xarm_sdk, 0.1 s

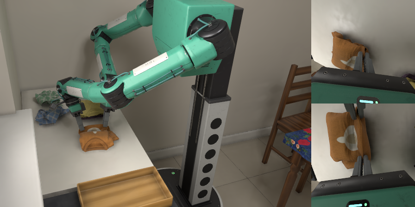R 392 -94 823, 23 32 -92, 1 -95 -32, 4. L 504 -98 821, -20 35 -92, 1 -93 -36, 6. Base. Camera 680 1107 1633, -36 -79 -49, -92 38 7
right.set_servo_cartesian([392.0, -93.8, 822.8, -160.6, -12.7, -3.7])
right.set_gripper_position(32)
left.set_servo_cartesian([503.9, -97.8, 821.0, -158.7, 10.8, 4.5])
left.set_gripper_position(43)
base.move(0.0, 0.0, 0.0)

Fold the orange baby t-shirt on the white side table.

right.set_servo_cartesian([392.2, -107.6, 813.8, -158.1, -12.6, -4.2])
right.set_gripper_position(0)
left.set_servo_cartesian([504.3, -111.6, 811.9, -157.1, 10.1, 4.8])
left.set_gripper_position(35)
